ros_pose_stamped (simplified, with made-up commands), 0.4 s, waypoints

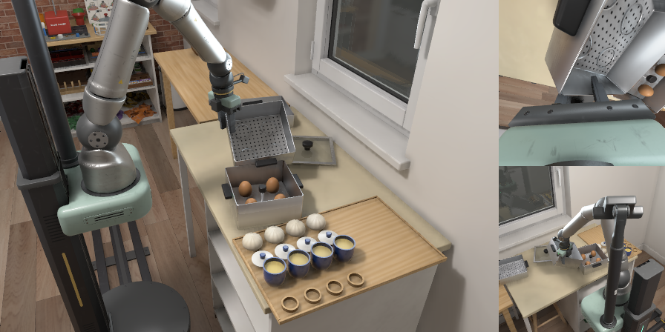R 436 120 174, 7 -1 -100, 36 -93 4, 35. Base. Camera 52 -1066 837, 30 78 -55, 93 -37 -1
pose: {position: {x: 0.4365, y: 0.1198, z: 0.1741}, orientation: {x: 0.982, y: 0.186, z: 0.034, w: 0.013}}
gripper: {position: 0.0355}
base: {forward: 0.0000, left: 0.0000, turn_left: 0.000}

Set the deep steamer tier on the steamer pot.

pose: {position: {x: 0.4357, y: 0.1201, z: 0.1720}, orientation: {x: 0.967, y: 0.256, z: 0.001, w: 0.000}}
gripper: {position: 0.0001}
